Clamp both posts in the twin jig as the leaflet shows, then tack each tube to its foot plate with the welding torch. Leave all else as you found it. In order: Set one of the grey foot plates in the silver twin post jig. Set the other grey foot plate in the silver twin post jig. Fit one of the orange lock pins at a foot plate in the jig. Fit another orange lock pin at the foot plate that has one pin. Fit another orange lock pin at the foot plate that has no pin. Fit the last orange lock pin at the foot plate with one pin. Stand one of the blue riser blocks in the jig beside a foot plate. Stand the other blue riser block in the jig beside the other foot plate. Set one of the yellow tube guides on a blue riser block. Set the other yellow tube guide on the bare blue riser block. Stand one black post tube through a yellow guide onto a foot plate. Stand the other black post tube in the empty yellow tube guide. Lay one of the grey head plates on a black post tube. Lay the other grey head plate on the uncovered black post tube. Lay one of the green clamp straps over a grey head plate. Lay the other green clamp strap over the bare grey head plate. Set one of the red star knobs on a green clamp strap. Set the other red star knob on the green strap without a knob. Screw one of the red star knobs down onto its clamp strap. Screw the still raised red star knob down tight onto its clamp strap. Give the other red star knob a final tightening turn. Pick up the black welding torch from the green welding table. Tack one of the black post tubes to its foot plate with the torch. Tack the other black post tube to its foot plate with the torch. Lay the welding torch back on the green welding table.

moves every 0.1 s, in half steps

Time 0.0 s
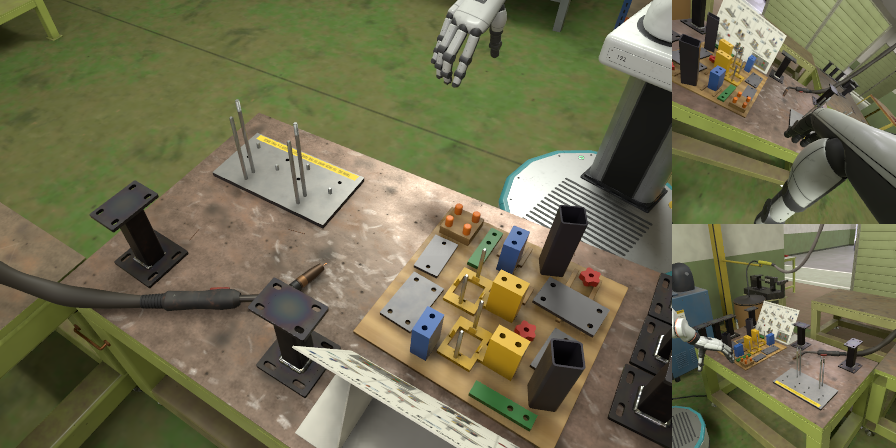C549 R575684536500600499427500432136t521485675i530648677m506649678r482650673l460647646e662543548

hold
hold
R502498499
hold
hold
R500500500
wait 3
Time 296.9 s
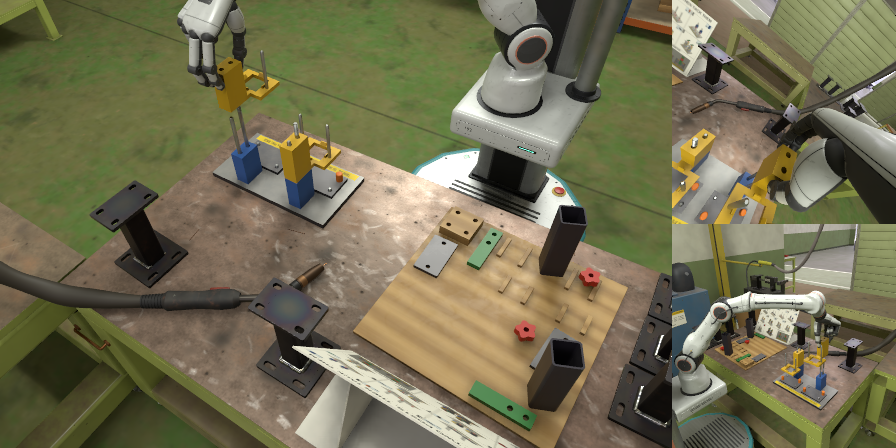C549 R432661505500600502444502417054t521530676i533605678m509605678r486560579l469560572e549605542

R500498509
R496498506
R495498503
R496498497
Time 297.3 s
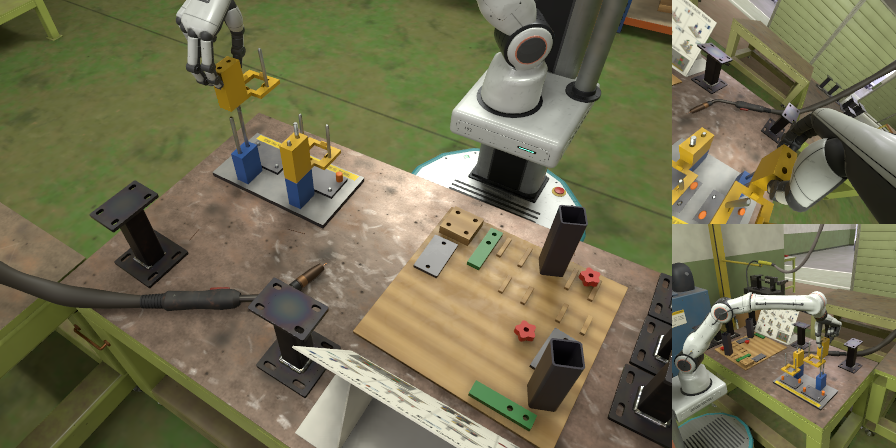C549 R431661506500600502444501417054t521530676i533605678m509605678r486560579l469560572e547606542

R498498492
R502498490
R507498492
R511498495
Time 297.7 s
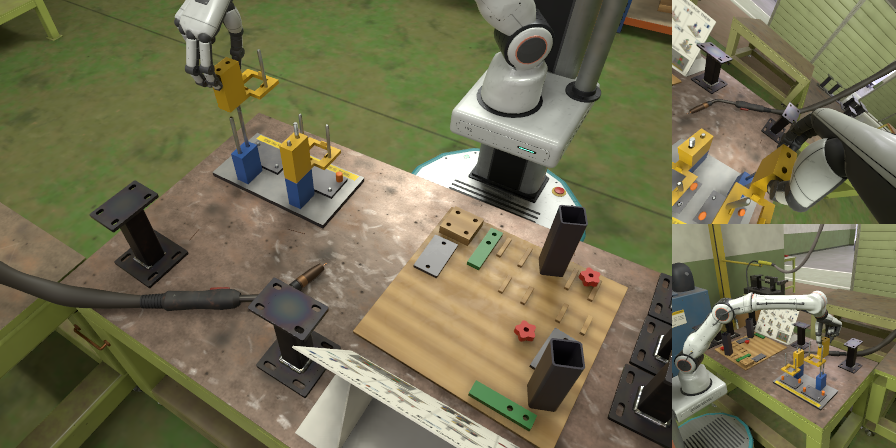C549 R431661505500600502443502418054t521530676i533605678m509605678r486560579l469560572e547606542

R513498498
R511498504
R506498508
R503498512
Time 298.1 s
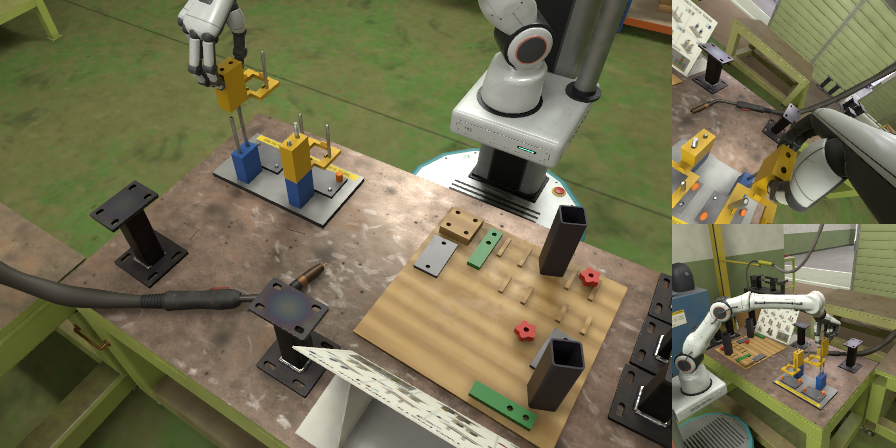C549 R432661505499600502444501417054t521530676i533605678m509605678r486560579l469560572e549605542

R501500506
R497502499
R498504496
R501506497
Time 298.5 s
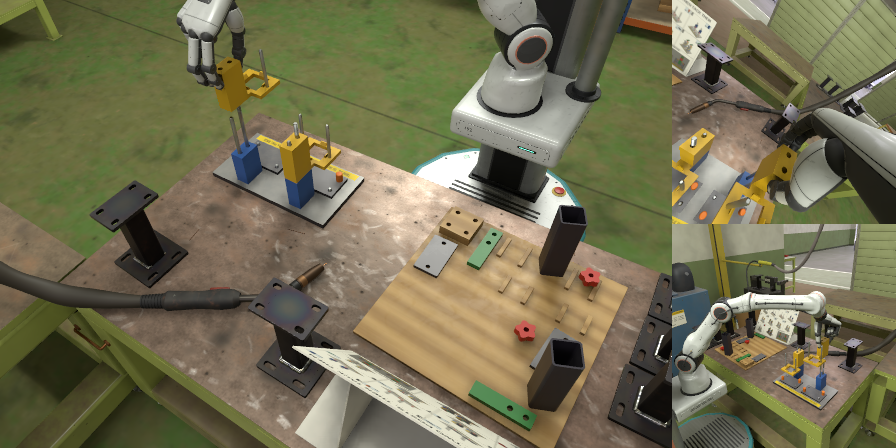C549 R431661505500600502443501418054t521530676i533605678m509605678r486560579l469560572e548605542

R502506499
hold
hold
R498502496
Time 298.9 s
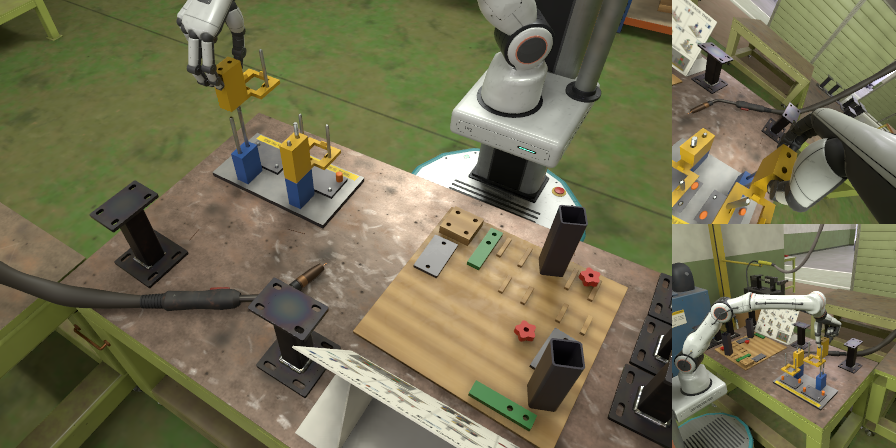C549 R431661505500600502443502418054t521530676i533605678m509605678r486560579l469560572e548605542

R496498495
R499496494
R506496495
R511496499
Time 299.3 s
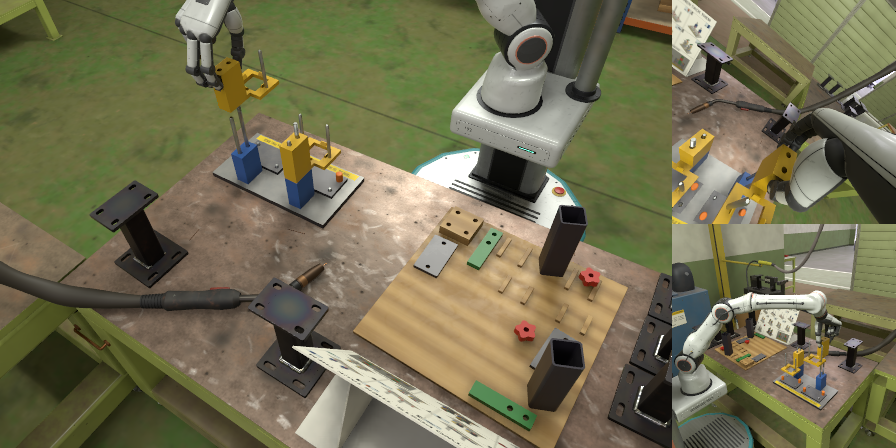C549 R431661505500600503443502418054t521530676i533605678m509605678r486560579l469560572e547606541

R511498504
R506498508
R503498512
R499498512
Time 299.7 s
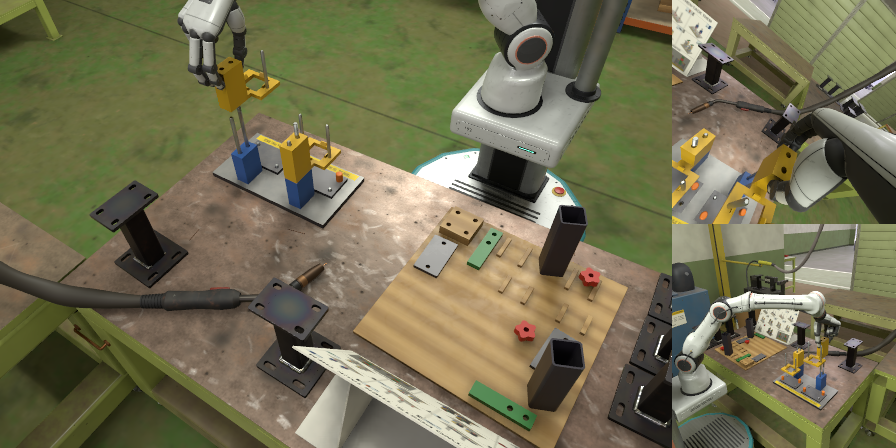C549 R432661505499600502444501417054t521530676i533605678m509605678r486560579l469560572e549605542

R495498507
R492498502
R494498496
R497498490
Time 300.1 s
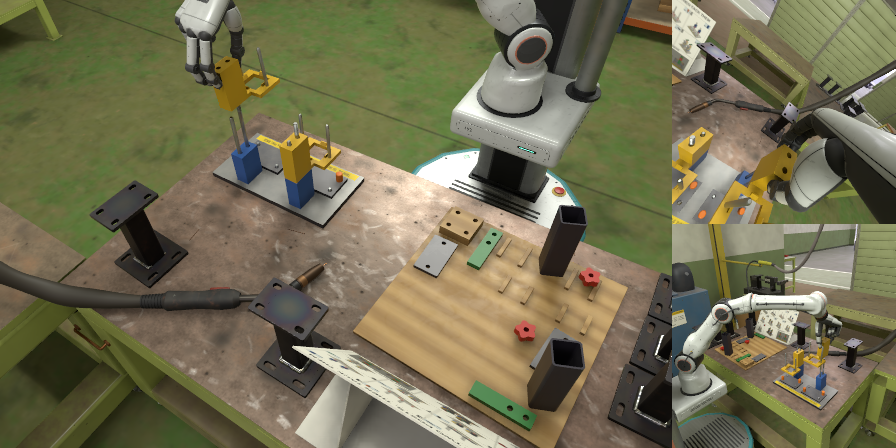C549 R430661506500600502443502418054t521530676i533605678m509605678r486560579l469560572e547607542

R503498487
R508498489
R513494496
R516488501
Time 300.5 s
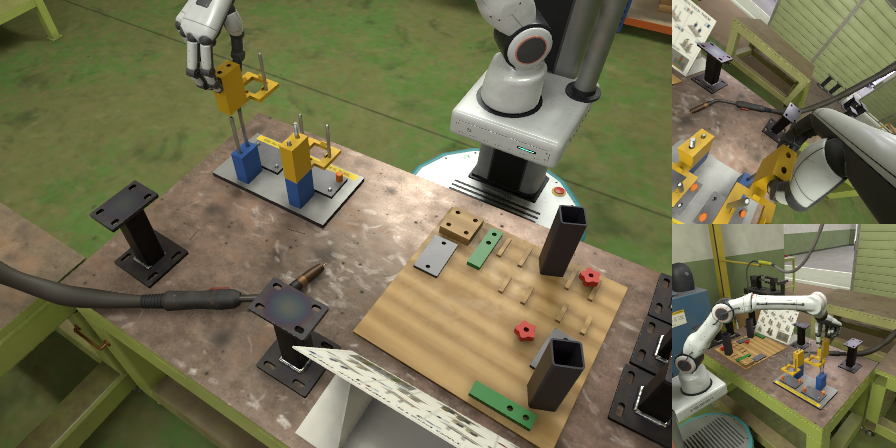C549 R431662504500600502443502418054t521530676i533605678m509605678r486560579l469560572e548606541

R514490506
R507492510t502532491
R504494513
R500494509
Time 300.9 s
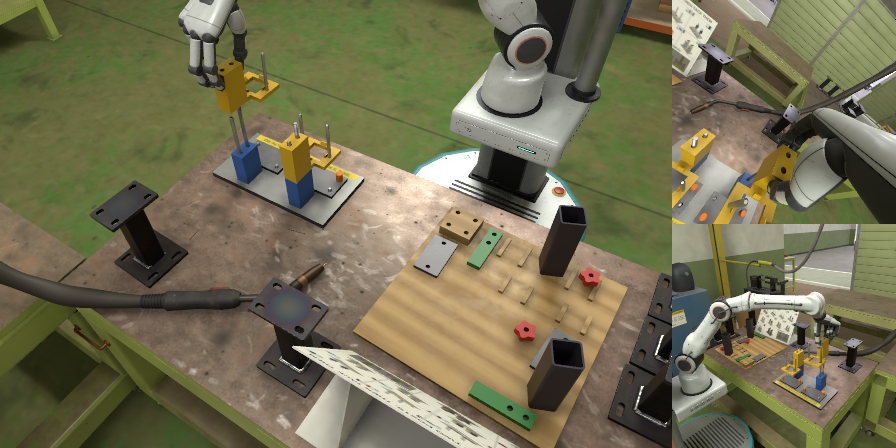C549 R432662505499600501444501417054t521530676i533605678m509605678r486560579l469560572e549604542

R496496502
R497500499
R502500499
Rt502531492i499484497
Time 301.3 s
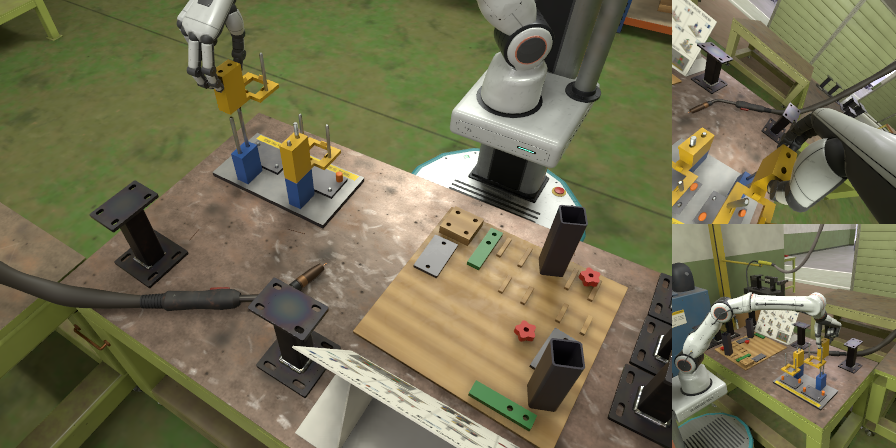C549 R431662505500600501444501417054t521530676i533605678m509605678r486560579l469560572e548605542

hold
R504494503
hold
hold
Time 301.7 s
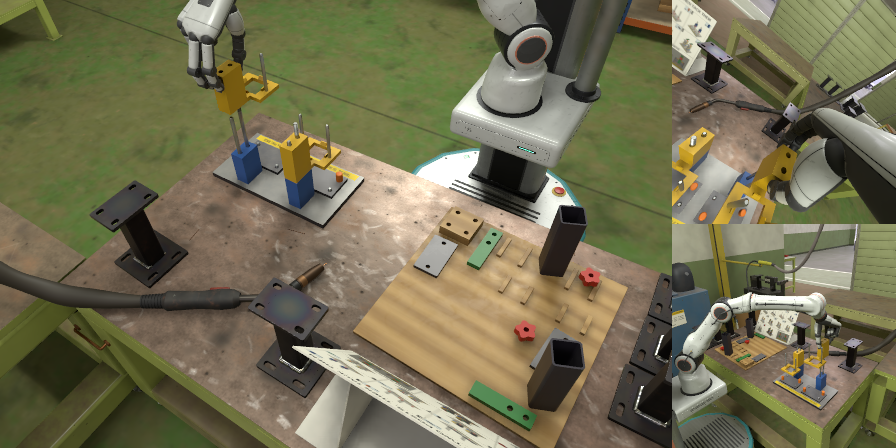C549 R431663505500600502444501417054t521530676i534605678m509605678r486560579l469560572e548605542

R503502501
R503510501
R504516500
R505516502
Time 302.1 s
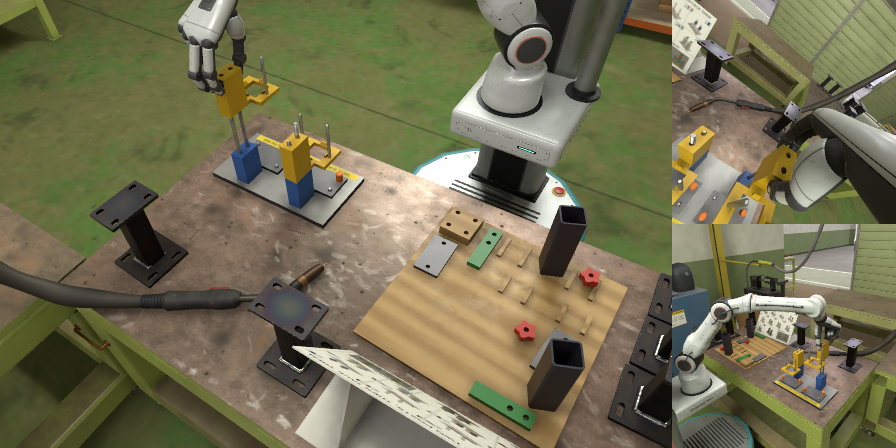C549 R431665505500600502444501417054t521530676i534605678m509605678r486560579l469560572e548605542

R505514502
R504510503
R504508503
R504506503
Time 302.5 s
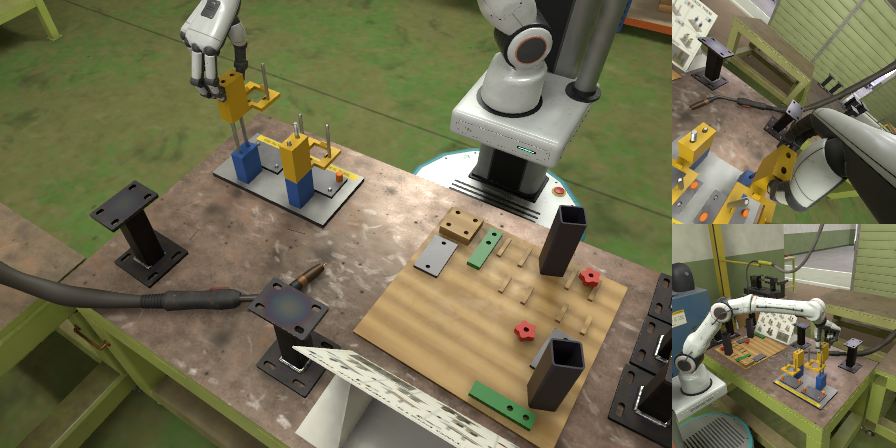C549 R431669505500600501444501417054t521530676i534605678m509605678r486560579l469560572e548605542

hold
hold
hold
R505514502
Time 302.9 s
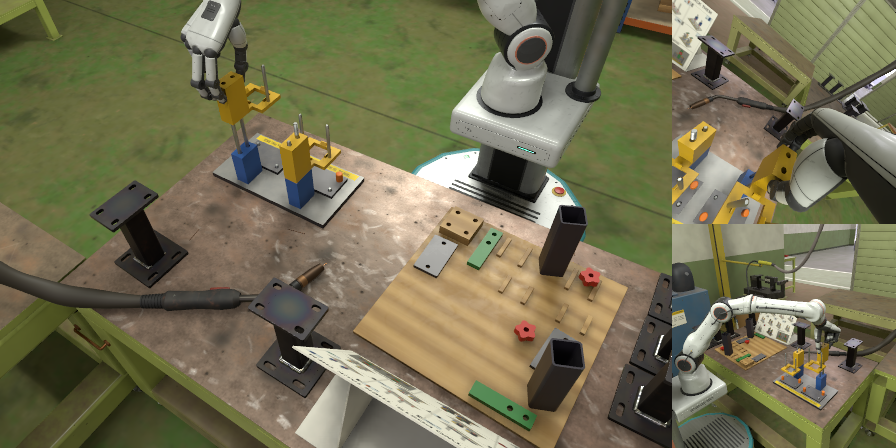C549 R431670505500600501444501417054t521530676i534605678m509605678r486560579l469560572e548605542

R505538502
R504562500
R504574503
R504576503
